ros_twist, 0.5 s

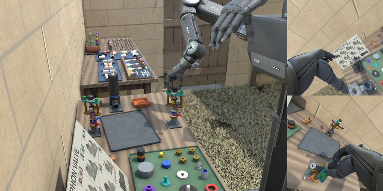R 445 -206 1051, -3 1 -100, 92 -39 -3, 28, tips 12 18 105, 20 59 105, 5 58 105, -9 36 47, -18 36 43. L 543 342 1388, 0 0 -100, -100 0 0, 81, tips 13 10 103, 18 -89 104, 3 -90 105, -11 -90 102, -24 -88 86. Base. Camera 904 848 1522, -26 -88 -40, -96 29 -3

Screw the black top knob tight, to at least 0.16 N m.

right_twist: {linear: {x: -0.004, y: -0.003, z: -0.001}, angular: {x: 0.01, y: -0.02, z: 1.89}}
right_gripper: {position: 0.029}
right_thumb: {thumb_x: 0.000, thumb_y: 0.000, thumb_z: 0.000}
right_index: {index_x: 0.000, index_y: 0.003, index_z: 0.000}
right_middle: {middle_x: 0.000, middle_y: 0.002, middle_z: 0.000}
right_ring: {ring_x: 0.000, ring_y: -0.004, ring_z: 0.013}
right_little: {little_x: 0.001, little_y: -0.004, little_z: 0.010}
left_twist: {linear: {x: -0.002, y: -0.005, z: 0.002}, angular: {x: 0.00, y: 0.00, z: 0.00}}
left_gripper: {position: 0.081}
left_thumb: {thumb_x: 0.000, thumb_y: 0.000, thumb_z: 0.000}
left_index: {index_x: 0.000, index_y: 0.000, index_z: 0.000}
left_middle: {middle_x: 0.000, middle_y: 0.000, middle_z: 0.000}
left_ring: {ring_x: 0.000, ring_y: 0.000, ring_z: 0.000}
left_little: {little_x: 0.000, little_y: 0.000, little_z: 0.000}
cmd_vel: {linear: {x: 0.000, y: 0.000}, angular: {z: 0.000}}
